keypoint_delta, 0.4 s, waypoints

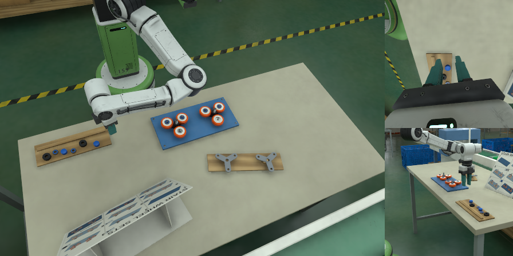R -253 928 557, 0 100 1, 55 0 -83, 33. Base. Camera 1041, 7 85 52, 100 -8 0

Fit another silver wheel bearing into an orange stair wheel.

R368517451499500498501499499 B500500500
